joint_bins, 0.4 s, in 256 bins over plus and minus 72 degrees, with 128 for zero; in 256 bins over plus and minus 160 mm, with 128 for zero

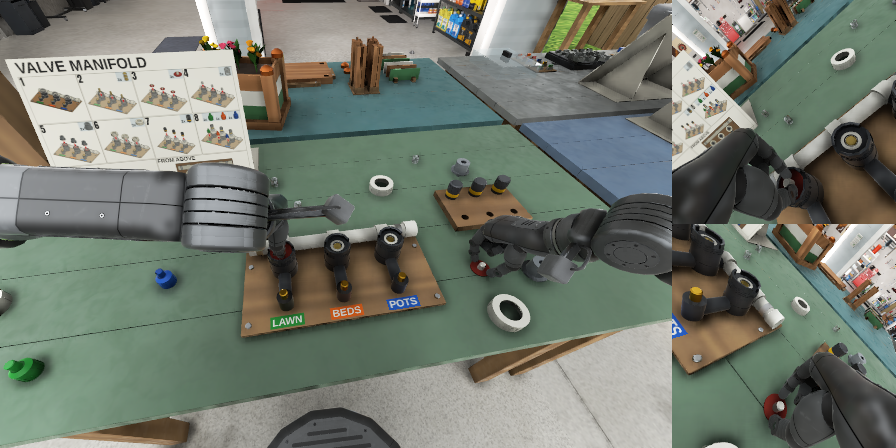R joints 123 94 -118 133 -106 54 -159, 384 -322 19, 0 0 -100, 92 39 0, 11, tips 15 28 124, 15 65 125, 7 44 74, -10 40 66, -21 39 60. L joints 103 30 -87 129 61 -97 96, 416 54 78, 1 1 -100, -100 0 -1, 1, tips 16 -35 124, 16 -57 125, 6 -45 62, -10 -43 56, -22 -42 51. Torso joints 208. Base. Head -6 41. Camera 139 -10 441, 66 -7 -75, -10 -100 1

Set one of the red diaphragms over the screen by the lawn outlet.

128 128 128 128 128 128 128 11 128 132 128 128 125 128 128 128 128 128 128 128 128 128 128 128 128 128 128 128 128 128 2 127 136 130 127 122 130 128 128 128 128 128 128 128 128 128 128 128 128 128 128 128
